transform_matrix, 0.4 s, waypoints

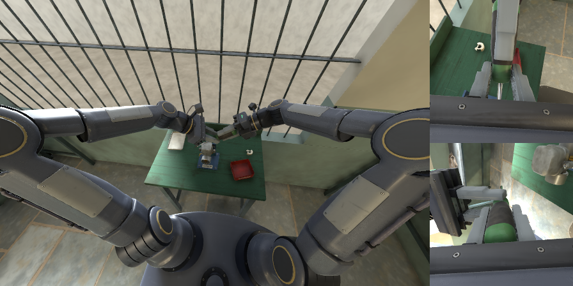R 429 39 1094, -16 84 -52, 18 -49 -85, 29. L 424 67 1082, 23 -73 -64, -97 -23 -8, 26. Base. Head 9 52. Camera 47 12 1534, 61 10 -79, 15 -99 0
right matrix: 0.971 0.179 -0.160 0.429 0.229 -0.492 0.840 0.039 0.072 -0.852 -0.518 1.094; gripper: 0.029
left matrix: 0.091 -0.970 0.227 0.424 -0.638 -0.232 -0.735 0.067 0.765 -0.078 -0.639 1.082; gripper: 0.026
base: 0.000 0.000 0.000
head: 0.155 0.907

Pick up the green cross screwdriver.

right matrix: 0.973 0.175 -0.153 0.429 0.220 -0.484 0.847 0.037 0.074 -0.857 -0.510 1.094; gripper: 0.019
left matrix: 0.091 -0.970 0.227 0.424 -0.637 -0.232 -0.735 0.066 0.765 -0.078 -0.639 1.082; gripper: 0.000
